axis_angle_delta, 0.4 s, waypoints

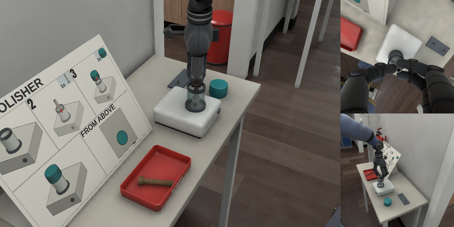R 611 109 1007, 5 -4 -100, 73 -68 6, 0, tips 0 -13 159, 15 7 158, -15 10 160. Camera -2 685 1566, 61 -48 -63, -62 -78 0

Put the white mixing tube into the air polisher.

position: 0.0 0.0 -1.1; thumb: 0.0 0.2 -0.1; index: 0.0 0.0 0.0; middle: 0.0 -0.5 -0.3
